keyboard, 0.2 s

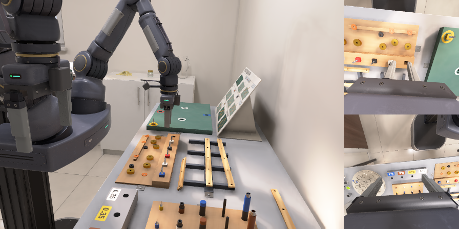R -216 174 413, 0 100 0, 13 0 99, 110. L -5 340 928, 0 100 0, 12 0 99, 31. Base. Camera 430, 1 31 95, 100 -4 0

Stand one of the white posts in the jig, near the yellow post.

L> d13 f4 s31
